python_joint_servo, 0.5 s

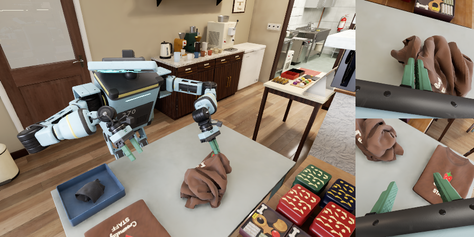R joints 111 63 -70 129 69 -77 23, 509 -235 1085, 63 20 -75, 58 -76 29, 72. L joints 113 34 -92 96 53 -70 68, 649 154 973, 62 -1 -78, -2 -100 0, 5. Torso joints 426. Base. Camera 1108 -527 1649, -64 57 -51, 66 75 0
right.servo_j([1.941, 1.102, -1.215, 2.251, 1.202, -1.341, 0.399])
right.gripper.move(0.072)
left.servo_j([1.976, 0.595, -1.609, 1.681, 0.927, -1.228, 1.195])
left.gripper.move(0.005)
torso.move(0.426)
base.move(0.000, 0.000, 0.000)

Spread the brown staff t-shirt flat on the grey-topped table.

right.servo_j([1.843, 1.247, -1.225, 2.407, 0.968, -1.072, 0.236])
right.gripper.move(0.075)
left.servo_j([2.142, 0.750, -1.549, 1.925, 1.001, -1.353, 1.216])
left.gripper.move(0.004)
